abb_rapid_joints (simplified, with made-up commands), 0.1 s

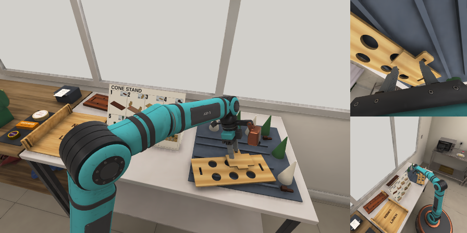R joints 33 12 96 -24 77 82, 594 -448 62, -26 -30 -92, 93 -33 -15, 53. Camera -16 -319 700, 77 18 -61, 24 -97 1
MoveAbsJ [32.8,11.6,96.0,-24.0,76.8,81.7], v10, fine, tool0;
g_MoveTo 53.3;

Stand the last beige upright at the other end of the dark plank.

MoveAbsJ [31.6,14.9,92.3,-27.1,84.4,94.5], v150, fine, tool0;
